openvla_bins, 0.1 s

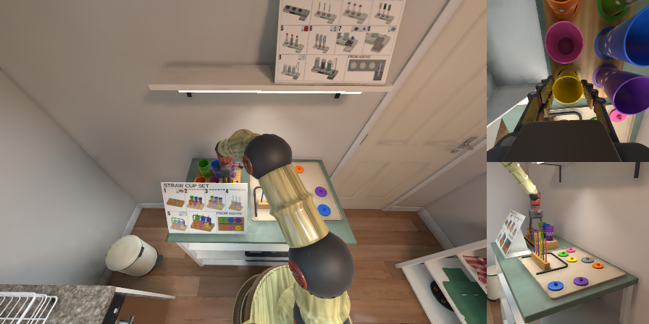R -89 123 966, 0 67 74, 5 -74 67, 59. Base. Camera 916, 0 -67 -75

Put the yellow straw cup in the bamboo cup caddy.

128 128 128 128 128 128 148 128 128 128
